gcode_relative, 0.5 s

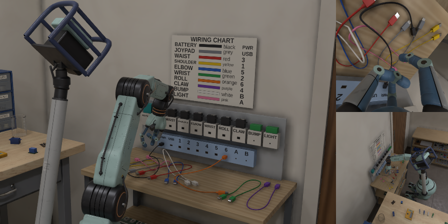R 498 173 112, -2 23 -97, 14 96 23, 38, tips 0 28 103, 23 13 146, -23 13 147. Base. Camera -942 -800 652, 83 51 -22, 53 -85 1

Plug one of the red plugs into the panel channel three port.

G91 G1 X-24.6 Y-8.3 Z-8.5 A6.2 B-1.6 C27.5 S37.8
